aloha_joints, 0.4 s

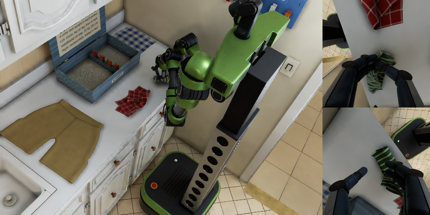R joints 7 -9 134 163 88 22, 420 -295 99, 1 0 -100, -83 56 -1, 40, tips 0 -29 146, 12 28 147, -12 28 147. L joints -49 11 108 -22 -87 -148, 424 -118 80, -3 1 -100, 98 -21 -3, 0, tips 0 6 143, 12 -6 145, -12 -5 145. Torso joints 667. Base. Camera -259 1169 1539, 28 -58 -77, -79 -59 15
[-0.860, 0.200, 1.881, -0.386, -1.519, -2.587, 0.00, 0.000, 0.006, 0.143, 0.012, -0.006, 0.145, -0.012, -0.005, 0.145, 0.118, -0.153, 2.339, 2.842, 1.539, 0.384, 0.32, 0.000, -0.029, 0.146, 0.012, 0.028, 0.147, -0.012, 0.028, 0.147, 0.667, 0.000, 0.000, 0.000]

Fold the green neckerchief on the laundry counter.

[-0.861, 0.209, 1.905, -0.391, -1.554, -2.592, 0.00, 0.000, -0.007, 0.137, 0.012, 0.005, 0.140, -0.012, 0.006, 0.140, 0.119, -0.153, 2.339, 2.842, 1.538, 0.384, 0.32, 0.000, -0.029, 0.146, 0.012, 0.027, 0.147, -0.012, 0.027, 0.147, 0.667, 0.000, 0.000, 0.000]
